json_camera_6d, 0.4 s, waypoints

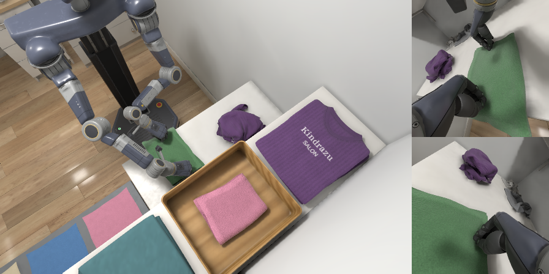R -111 169 1297, 1 37 93, 96 -27 10, 0, tips 14 45 123, 23 48 125, 4 47 124, -13 47 122, -28 49 109. L -245 12 1360, 1 37 93, -94 -30 13, 0, tips 15 -47 122, 21 -53 126, 4 -46 124, -13 -47 122, -28 -49 110. Base. Camera 1286, 0 -37 -93
{"right": {"position": [-0.111, 0.169, 1.297], "rotation": [-0.288, -0.888, 0.359, 0.957, -0.270, 0.101], "gripper": 0.000, "thumb": [0.014, 0.045, 0.123], "index": [0.023, 0.048, 0.125], "middle": [0.004, 0.047, 0.124], "ring": [-0.013, 0.047, 0.122], "little": [-0.028, 0.049, 0.109]}, "left": {"position": [-0.245, 0.012, 1.360], "rotation": [-0.331, 0.876, -0.350, -0.944, -0.305, 0.130], "gripper": 0.000, "thumb": [0.015, -0.047, 0.122], "index": [0.021, -0.053, 0.126], "middle": [0.004, -0.046, 0.124], "ring": [-0.013, -0.047, 0.122], "little": [-0.028, -0.049, 0.110]}, "base": [0.000, 0.000, 0.000]}

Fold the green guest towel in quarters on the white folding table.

{"right": {"position": [-0.111, 0.166, 1.292], "rotation": [-0.292, -0.888, 0.356, 0.956, -0.273, 0.103], "gripper": 0.000, "thumb": [0.017, 0.061, 0.116], "index": [0.020, 0.036, 0.120], "middle": [0.004, 0.044, 0.122], "ring": [-0.013, 0.048, 0.122], "little": [-0.028, 0.049, 0.109]}, "left": {"position": [-0.246, 0.011, 1.355], "rotation": [-0.329, 0.877, -0.349, -0.944, -0.305, 0.123], "gripper": 0.000, "thumb": [0.017, -0.060, 0.116], "index": [0.020, -0.041, 0.121], "middle": [0.004, -0.043, 0.122], "ring": [-0.013, -0.047, 0.122], "little": [-0.028, -0.050, 0.110]}, "base": [0.000, 0.000, 0.000]}
